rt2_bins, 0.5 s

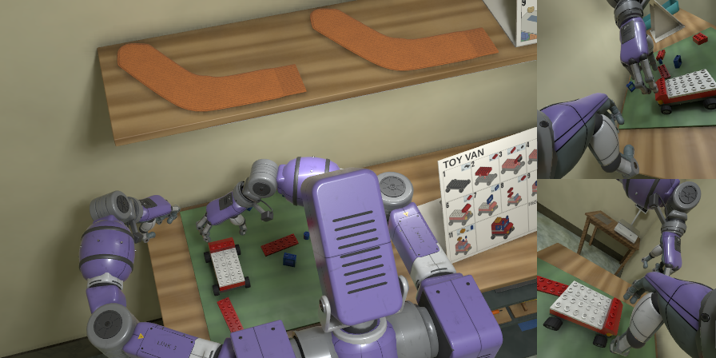R 536 165 889, 1 -2 -100, 15 99 -1, 72, tips 15 3 124, 24 89 125, 6 90 125, -10 40 66. L 587 314 892, 0 0 -100, -50 87 0, 25, tips 16 -19 107, 16 -75 108, 6 -43 74, -10 -40 66. Base. Camera -371 313 2361, 57 -16 -81, -28 -96 0

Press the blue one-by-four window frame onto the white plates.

0 143 97 129 129 128 57 170 128 141 128 128 116 128 128 115 128 128 128 128 128 128 128 128 128 128 187 128 128 128 128 128 128 128 128 128 128 128 128 128 128 128
